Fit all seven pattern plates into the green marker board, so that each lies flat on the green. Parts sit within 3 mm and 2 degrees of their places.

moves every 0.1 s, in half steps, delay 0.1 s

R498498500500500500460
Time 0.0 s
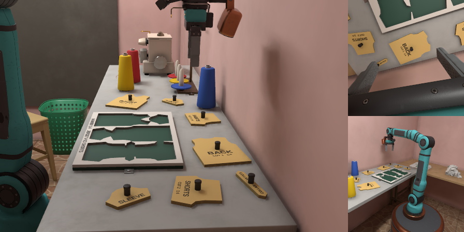C517 R511537489500600500498500600110

R499508486500498500460
R500524464500496500460
R502550430500494500500
R504570402500492500500
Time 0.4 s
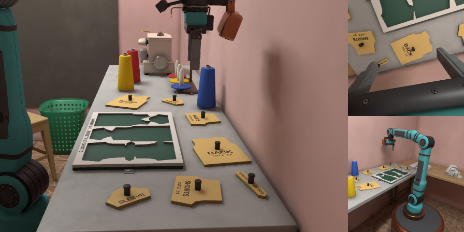C517 R511539486500600500496500600110

R503586384500492500460
R505592378500490498460
R505596378498490498472
R505598380498490498500
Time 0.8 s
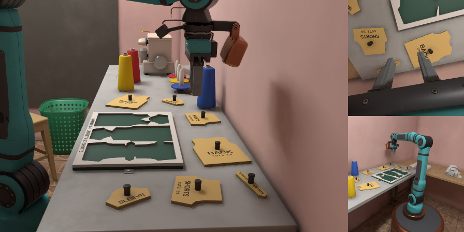C517 R512554466500600501491499600036

R503600382498490500500
R505604386498490500500
R504604396498490500500
R503602410498492500500
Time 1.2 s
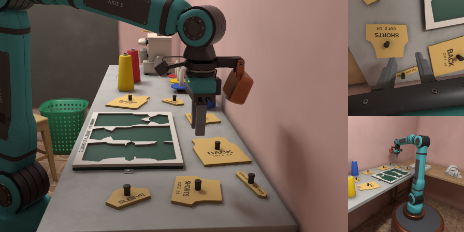C517 R513572446500600501485499599036

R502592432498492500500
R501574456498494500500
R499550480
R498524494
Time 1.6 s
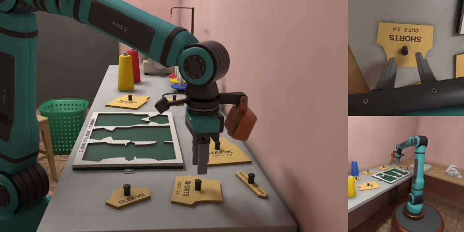C517 R513587435500600500481500598036

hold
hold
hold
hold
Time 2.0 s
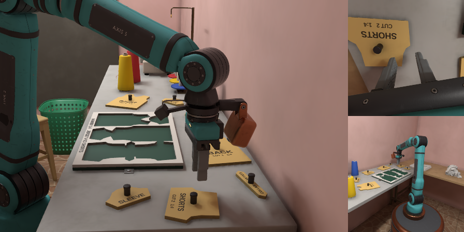C517 R513589434500600500481500598036

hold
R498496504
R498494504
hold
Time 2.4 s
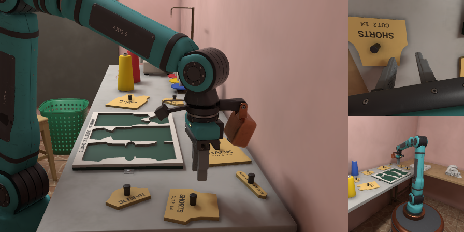C517 R513589434500600500481500598036

hold
hold
R492498473500494500500
R483502443500490500500
R477514416500486500500
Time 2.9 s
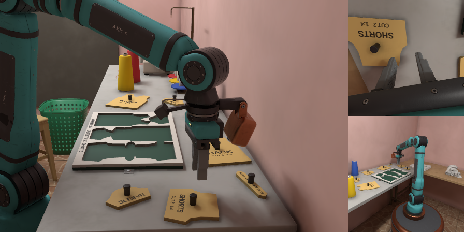C517 R513589434500600500480500598036

R477528413500486500500
R484540439
R492542469
R496530494
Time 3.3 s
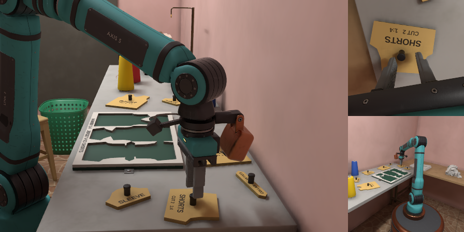C517 R510593420500600500473500596036

R498514502
hold
R498498502500498500464
hold
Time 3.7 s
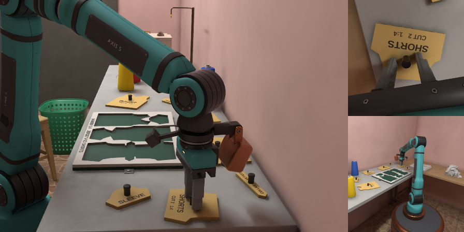C517 R510598419500600500472500596036

hold
hold
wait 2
R498470504
R491442510
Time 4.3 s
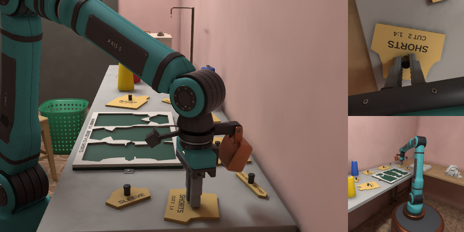C517 R510598419500600500471500596014

R472416530500496498500
R447412555500494498500
R421432581500492500500
R406458599500492500500
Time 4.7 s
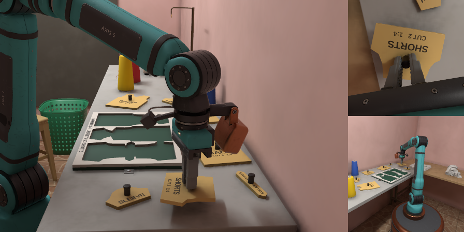C517 R506587423500600500470500595014

R399484608500492502500
R397494610500492500500
R397496610500492500500
R395496610502492500500
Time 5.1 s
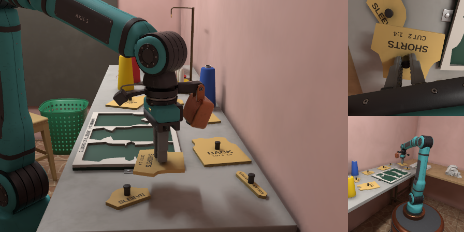C517 R490582440500600500465500594014

R395496608502492500500
R395498610502492502500
R397500608500492500500
R400506606500492500500
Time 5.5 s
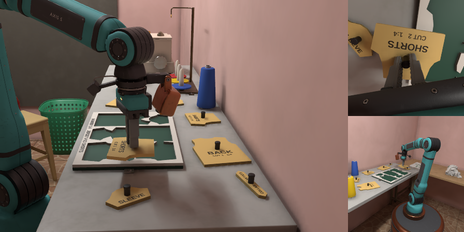C517 R472582459500600500460500592014

R410522595500492500500
R425538580502492500500
R451550551
R472548526
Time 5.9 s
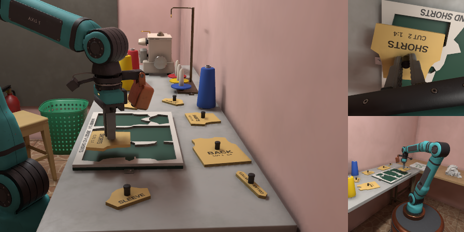C517 R456585476500600499456501590014

R489534509
hold
hold
hold
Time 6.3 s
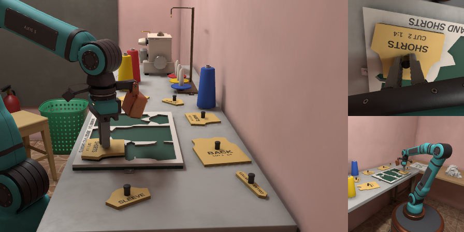C517 R453592479500600500455500589014

hold
hold
hold
R498498498
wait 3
R500500502
R500500504
R500502504
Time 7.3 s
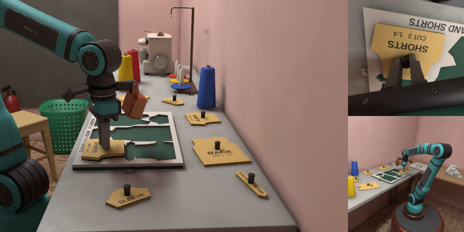C517 R453592479500600500455500589014

R500502502
R498506500
R498508500
R498512500
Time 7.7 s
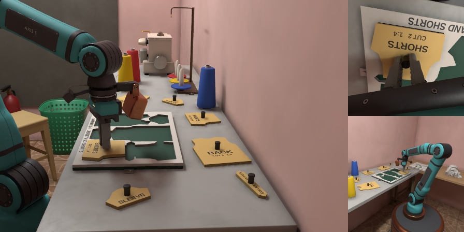C517 R453593479500600500455500589014

R500512500
hold
hold
hold
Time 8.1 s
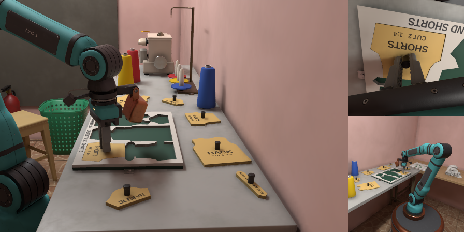C517 R453595479500600500455500589014

R498500500500500500521
hold
hold
hold
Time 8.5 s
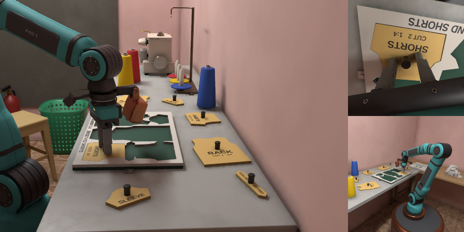C517 R453595479500600500455500589035

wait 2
R498466500
R500438492
R517428453500498500500
R535446408500496500500
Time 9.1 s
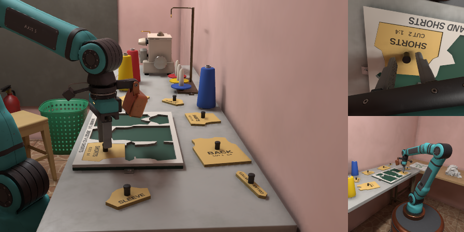C517 R453589479500600500455500589035

R554470369500494500500
R561488353500494500500
R561496347498492502500
R559502347
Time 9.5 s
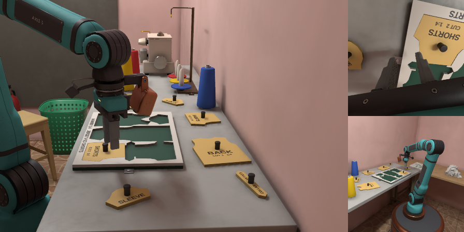C517 R462584458501600501452499588035

R555506355498494500500
R550514369498494500500
R538524400
R526530431498496500500
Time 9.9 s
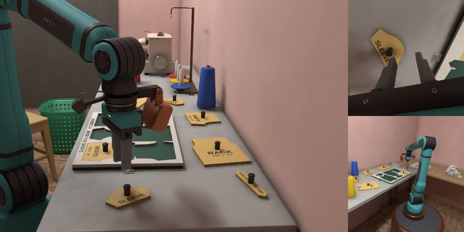C517 R472585434500600501449499586035

R512524465
hold
hold
hold
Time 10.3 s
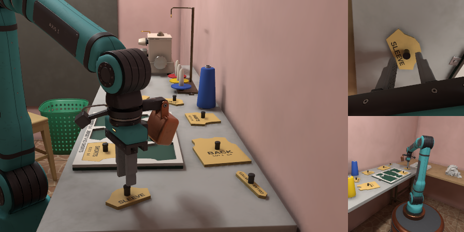C517 R474589427500600500448500585035

R500498502
hold
R500498504
R500498504
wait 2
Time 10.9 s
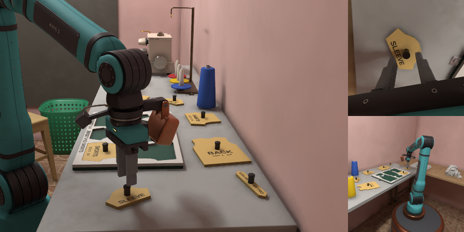C517 R475589427500600500448500585035

hold
R498516502
R498534502
R498546502
R498540502
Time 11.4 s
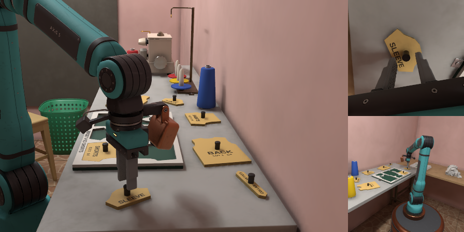C517 R474593427500600500448500585035

R498524502
R498510502
hold
R498498502500500500464
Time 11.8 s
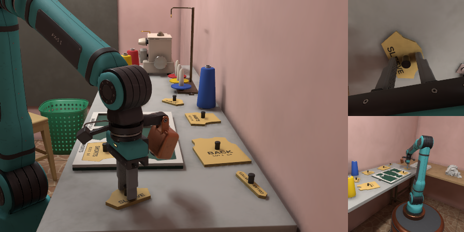C517 R474598427500600500448500585035

hold
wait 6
R498496500
hold
hold
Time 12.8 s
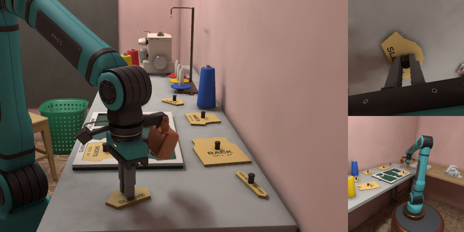C517 R474598427500600500448500585014

hold
R498466506500494500500
R499436516500490500500
R503408550500480500500
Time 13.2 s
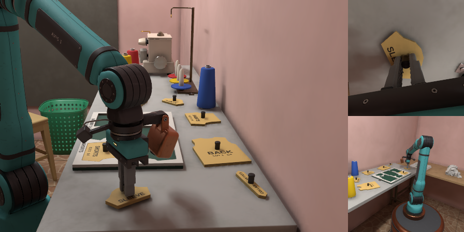C517 R474595427500600500447500585014

R507410591500472500500
R510434629500466500500
R511462651500464500500
R513486661500464500500
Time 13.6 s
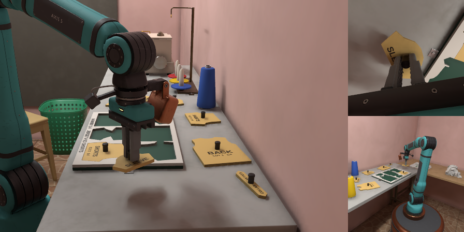C517 R476582443500600499434500575014

R514496665502464498500
R514500667502464498500
R514500667502464500500
R512500665502464500500
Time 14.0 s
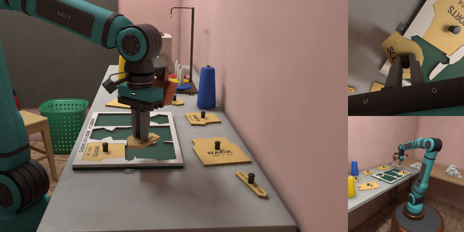C517 R479581470500600499419501559014

R512500665502464500500
R512500665504464500500
R514500667504464500500
R514500667504464500500
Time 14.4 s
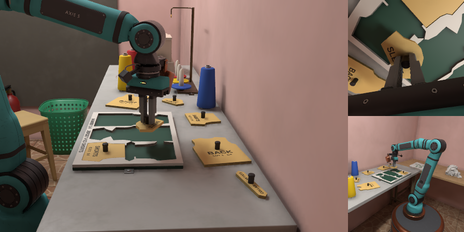C517 R481581499500600499408500540014

R514500665502466500500
R514502665502464500500
R514506663502466500500
R513524651502466500500
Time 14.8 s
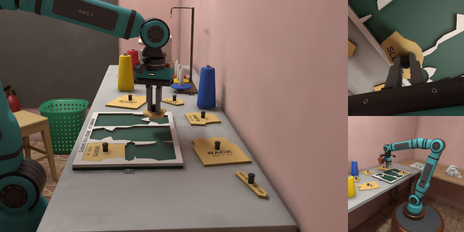C517 R484581527500600499402500520014

R510542629502470500500
R505556586502476500500
R501558548504484500500
R499542518
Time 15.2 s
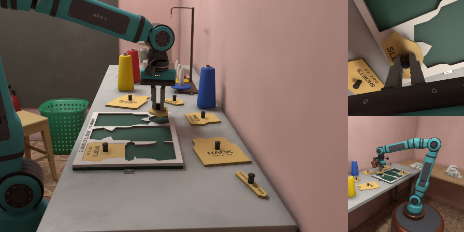C517 R486588547500600499400500503014

R498522504502496500500
R500506500
hold
hold
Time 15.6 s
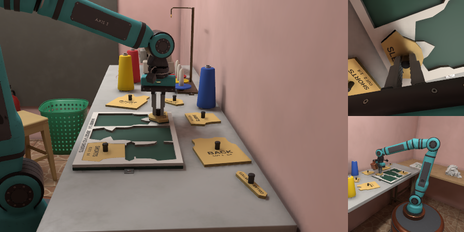C517 R486592548500600500400500501014

hold
hold
R498498498
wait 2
R500500498
R500502498
R500508498
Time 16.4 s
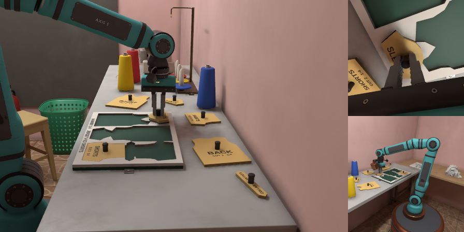C517 R486593548500600500400500501014

R498510500
R498512500
R498512500
hold
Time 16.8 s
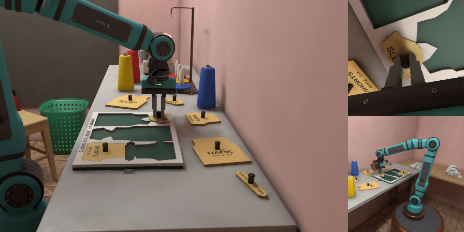C517 R486595548500600500400500501014

hold
hold
R498500498500500500522
hold
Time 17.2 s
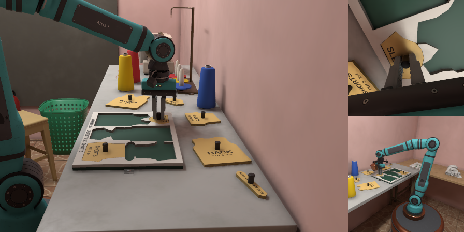C517 R486596548500600500400500501014

hold
R498498500
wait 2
R498472500
R502448500500498500500
R526424508500484498500
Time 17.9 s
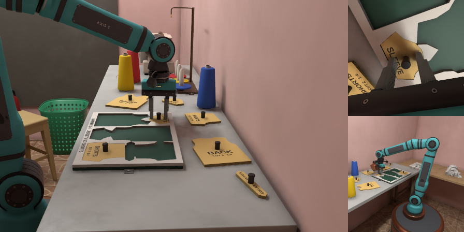C517 R486595548499600500400499501036

R555424517500468498500
R592446529500452500500
R616470537500446500500
R630490542500442500500
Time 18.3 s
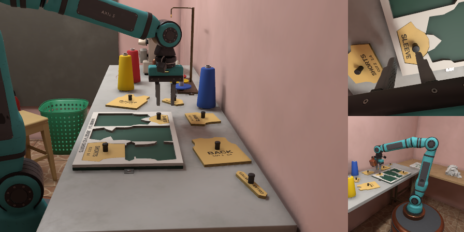C517 R494583550500600500401500486036

R630500542500442500500
R616510539500446500500
R596522532500454500500
R561534520500468498500
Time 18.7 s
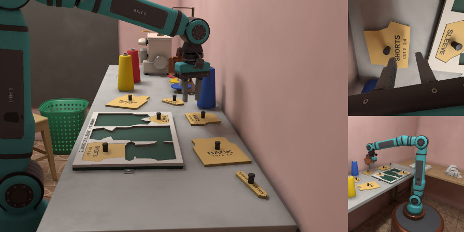C517 R516583557499600500412500453036

R529540510500482498500
R508530500
hold
R498502498
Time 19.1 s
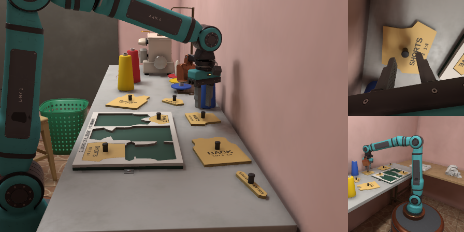C517 R524589560500600500419500441036

hold
hold
R498516500
R498534500
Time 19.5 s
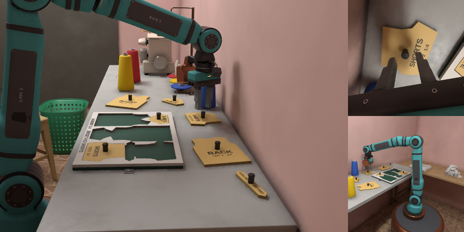C517 R524590560500600500419500441036

R498546500
R498540498
R498524498
hold
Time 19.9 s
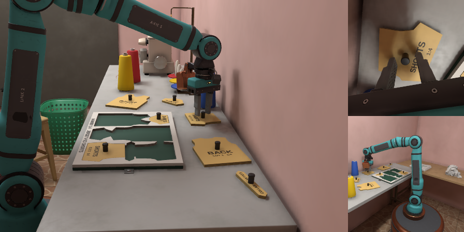C517 R524596560500600500419500441036

hold
R498498500500500500464
hold
hold
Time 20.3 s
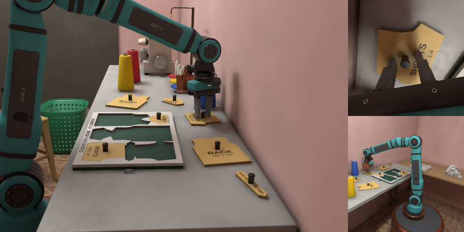C517 R524598560500600500419500441026

hold
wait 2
R498474498500512500500
R496452494500528500500
R489428479500552500500
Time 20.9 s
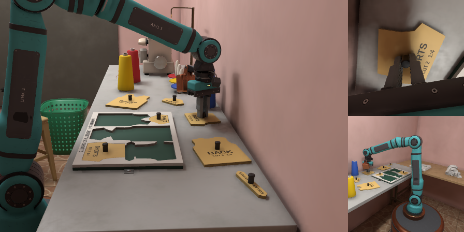C517 R524597560500600500419500442014

R482422463500572500500
R471432442500588500500
R464450426500592500500
R459470415500594500500
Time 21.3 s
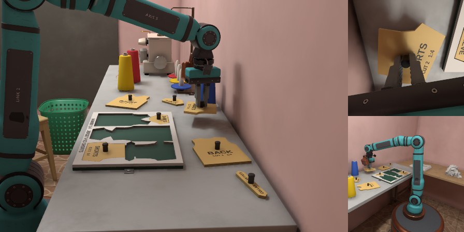C517 R522585555500600500403500476014

R455484409500594500500
R455492409500594500500
R455496409498592500500
R455498409498592500500
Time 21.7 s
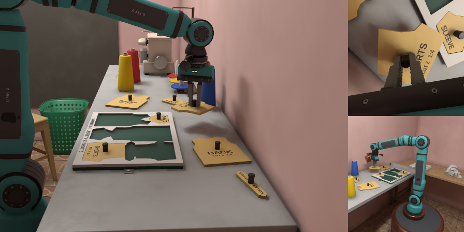C517 R515582540500600501405499532014

R455498409498592500500
R455498411500594500500
R455496411500594500500
R455498411498594500500
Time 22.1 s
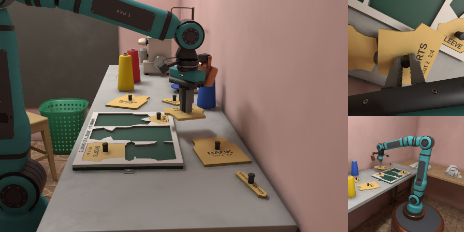C517 R507582525500600501436499577014

R455496409498592500500
R453498409498592500500
R455496409498592500500
R455498411498594500500
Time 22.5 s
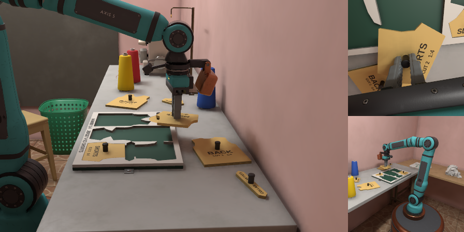C517 R500582509500600501487499599014

R455500411498594500500
R455504411498594500500
R457512413500592500500
R462528424500586502500
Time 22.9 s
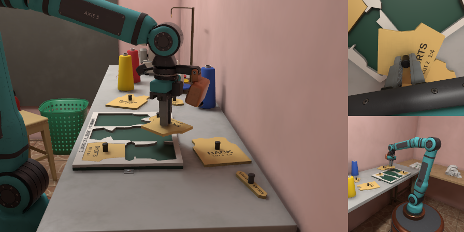C517 R492582494500600501543499590014

R470540438500578502500
R480548461498560502500
R489544479498542500500
R494528494498522500500
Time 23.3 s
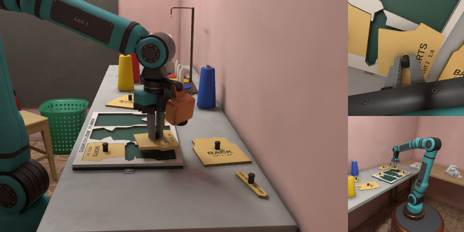C517 R487588483500600501580499560014

R498512500
hold
hold
hold
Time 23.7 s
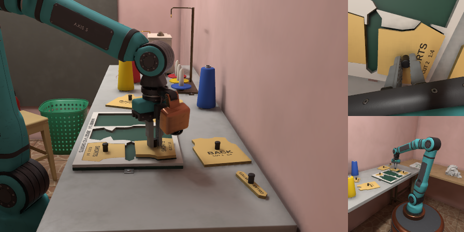C517 R486592482500600500585500552014

R498500502
R500502502
R500506502500502500500
R500510500
R498512500
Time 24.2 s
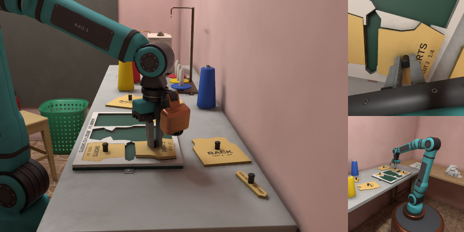C517 R486593482500600500585500552014

R498512500
hold
R498502500
hold
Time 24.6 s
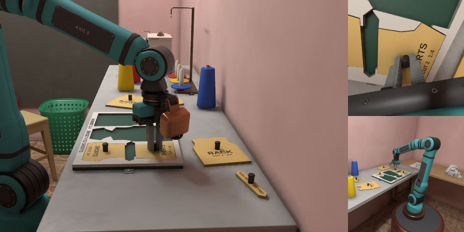C517 R486595482500600500586500552014

hold
R498500500500500500521
hold
hold
hold
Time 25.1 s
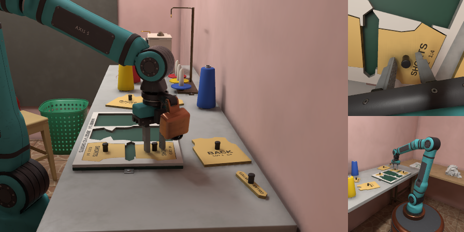C517 R486596482500600500586500552035

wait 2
R500470502
R504444502
R532422508500510498500
R567424516500522500500
